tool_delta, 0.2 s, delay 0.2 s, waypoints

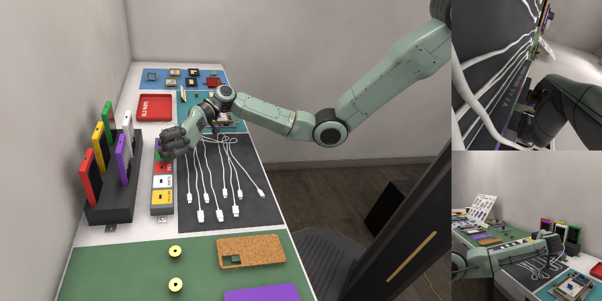R -157 473 601, -92 34 -18, 17 -7 -98, 11, tips 22 35 128, 23 78 130, 8 52 90, -13 48 80. Base. Camera 532, 5 61 79, 100 -9 0

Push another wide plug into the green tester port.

R501502485500500500503t501499501i500500500m500500500r500500500 B500500499
